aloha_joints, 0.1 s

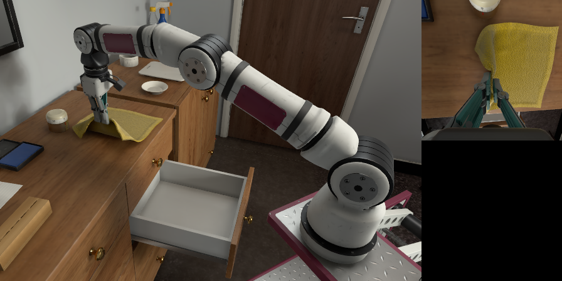R joints 56 62 -8 38 4 77 -14, 688 -627 896, -2 -6 -100, -73 -68 6, 4. Torso joints 318. Camera 863 263 1406, -45 -70 -56, -86 51 7
[0.985, 1.089, -0.131, 0.656, 0.071, 1.352, -0.239, 0.03, 0.318]

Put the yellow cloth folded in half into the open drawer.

[1.036, 1.091, -0.125, 0.595, 0.075, 1.383, -0.292, 0.00, 0.318]
